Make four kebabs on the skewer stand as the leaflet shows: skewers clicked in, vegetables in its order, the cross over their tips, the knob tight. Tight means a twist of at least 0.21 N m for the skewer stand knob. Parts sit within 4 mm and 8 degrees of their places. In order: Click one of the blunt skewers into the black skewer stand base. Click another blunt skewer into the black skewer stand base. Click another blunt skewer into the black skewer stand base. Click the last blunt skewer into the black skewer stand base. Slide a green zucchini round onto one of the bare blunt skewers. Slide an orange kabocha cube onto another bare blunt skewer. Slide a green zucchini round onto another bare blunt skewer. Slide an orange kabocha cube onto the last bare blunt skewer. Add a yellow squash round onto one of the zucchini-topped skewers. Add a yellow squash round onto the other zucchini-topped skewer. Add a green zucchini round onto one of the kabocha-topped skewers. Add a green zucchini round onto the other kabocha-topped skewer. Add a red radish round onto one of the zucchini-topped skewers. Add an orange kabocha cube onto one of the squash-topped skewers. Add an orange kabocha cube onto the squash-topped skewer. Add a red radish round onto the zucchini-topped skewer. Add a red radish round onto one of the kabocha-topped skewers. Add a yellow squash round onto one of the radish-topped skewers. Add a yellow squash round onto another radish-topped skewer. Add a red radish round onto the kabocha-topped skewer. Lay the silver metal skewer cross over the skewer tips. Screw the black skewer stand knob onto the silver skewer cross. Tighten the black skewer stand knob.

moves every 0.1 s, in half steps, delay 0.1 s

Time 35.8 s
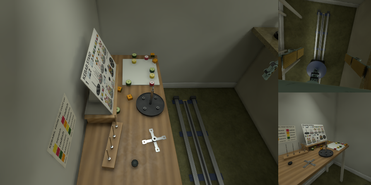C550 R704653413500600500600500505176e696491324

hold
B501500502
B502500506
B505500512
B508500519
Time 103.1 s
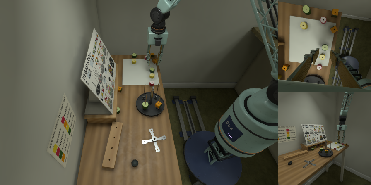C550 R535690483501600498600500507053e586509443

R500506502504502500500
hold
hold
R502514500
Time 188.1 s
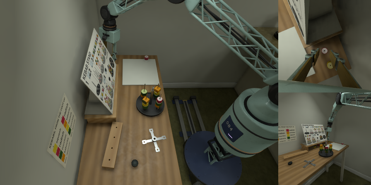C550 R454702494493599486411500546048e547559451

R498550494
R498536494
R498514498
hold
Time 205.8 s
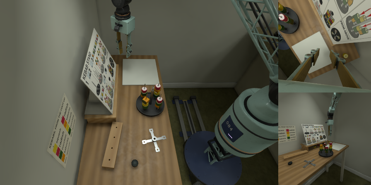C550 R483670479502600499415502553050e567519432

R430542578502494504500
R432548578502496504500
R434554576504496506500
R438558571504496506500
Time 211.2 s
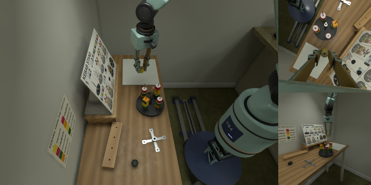C550 R512664434498600502411499455033e588492405

R562490413496474496500
R564494412496474496500
R564502412498474496500
R562508415496474496500
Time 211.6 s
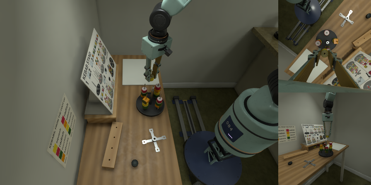C550 R527662414498600501422500437033e597485394

R554518423496476496500
R546526435496478496500
R533528455496484496500
R519524474496490498500
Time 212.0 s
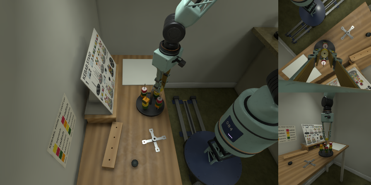C550 R537665400499600501433500426033e602482386

R506514490
hold
R500500500
hold
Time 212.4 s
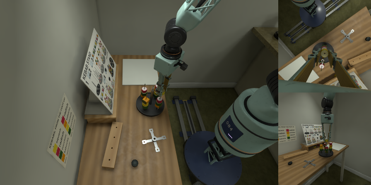C550 R540668396500600500436500423033e600482386

hold
R500504502
R500508504
R500516504
R502520502
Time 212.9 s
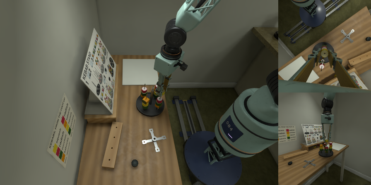C550 R540669397500600500436500423033e599483386

R500528500
R500532500
R500538500
R500540500
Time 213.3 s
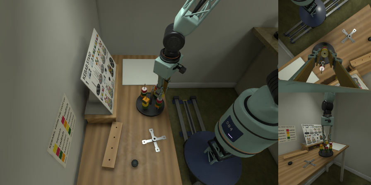C550 R540675397500600499436500423033e594486387

R500536500
R500524500500500500517
R500510500
hold
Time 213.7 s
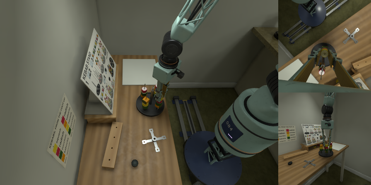C550 R540682397500600499436500423033e588490388

hold
R500500500
hold
hold
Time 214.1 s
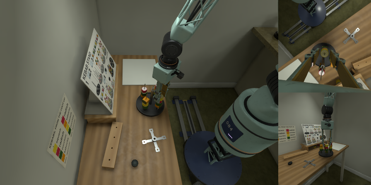C550 R540682397500600499436500423050e587490388

hold
R500484500
R500468500
R502446500
R500440500502502500500
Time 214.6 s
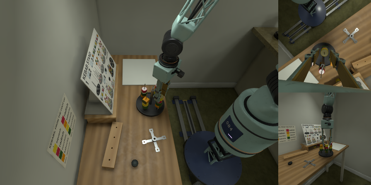C550 R540679397500600499436500423050e590488388

R502450504502508502500
R502470506502516504500
R502480512504526504500
R504478514506534504500
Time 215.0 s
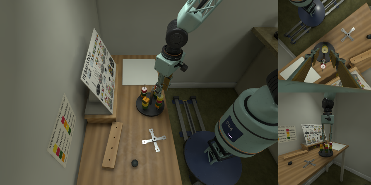C550 R540669397498600501433499425050e600482386

R504478516508536506500
R502480518510536506500
R502480518510538504500
R502482520510538504500
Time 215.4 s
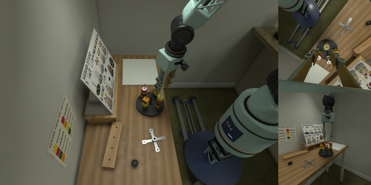C550 R541665401495600506417499444050e606479384

R503484522510536502500
R503484522510536502500
R499486522512538502500
R499488524512538502500
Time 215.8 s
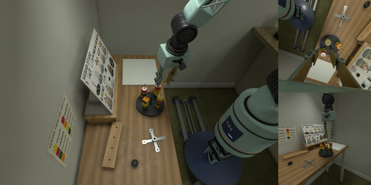C550 R541661406495599514404499472050e609478383

R497492526512536500500
R497494528512536500500
R495496526512538500500
R493500526512538498500
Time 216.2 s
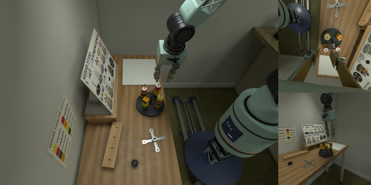C550 R541659410499598521400500496050e607479382

R491504526512536498500
R493508524512536496500
R493506524512536496500
R489510524512536496500
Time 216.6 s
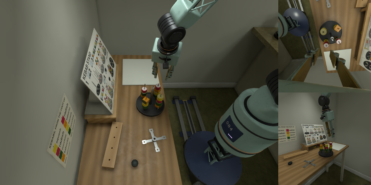C550 R540659416508596528404500527050e600482383

R491512522512538496500
R488514520510538496500
R486516520510536494500
R490516520510536494500
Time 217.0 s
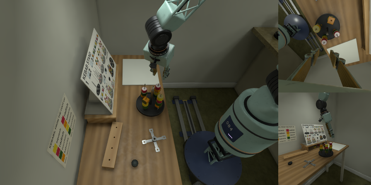C550 R537661421519593531415500553050e590488385

R488516518510536494500
R488516518508536494500
R486518516508536492500
R486518514508536492500
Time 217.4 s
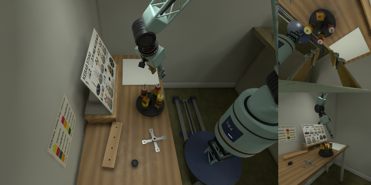C550 R535664425532590529433500574050e579495388

R486520514506536492500
R486520514506536492500
R486520514504536490500
R486520510504538490500
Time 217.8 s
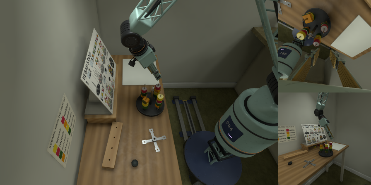C550 R532668428545587523455500589050e568505394

R486520512504538490500
R486522512502536490500
R486522510502536490500
R486522512502536490500
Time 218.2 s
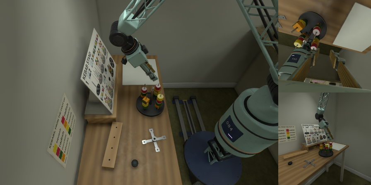C550 R529672431556582510481500598050e558515402

R484520510500536492500
R486520508498534492500
R492512504498522494500
hold
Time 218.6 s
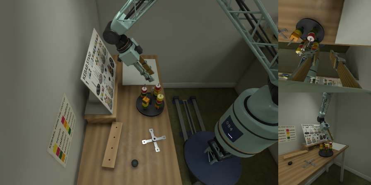C550 R525676433562578495508500600050e552526411

R502500500
R500500500500500502500
R498502500500504500500
R494508502500516496500
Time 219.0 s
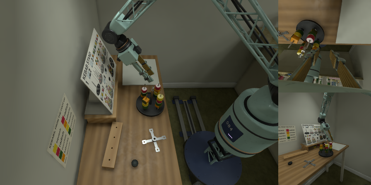C550 R525677433563577492512500599050e551528413

R488518506498528492500
R484522508498536490500
R484522508496538490500
R484522506494540492500
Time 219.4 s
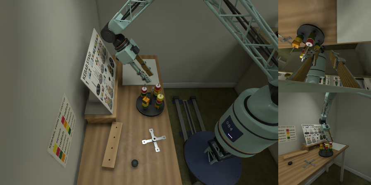C550 R523680434564575482529499596050e548534420

R484522506494540492500
R484520504494538492500
R482522504494538492500
R482522504492540492500
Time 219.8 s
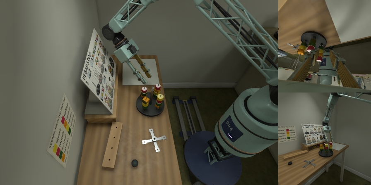C550 R519684435561570462554499584050e546544431

R482522504492540494500
R482522502492540496500
R482520500490540496500
R482520502490540496500
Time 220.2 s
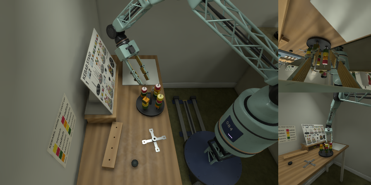C550 R516688436553565446572499569050e546552442

R480520502490540496500
R480520500490540496500
R480520500490540498500
R480520498490540498500
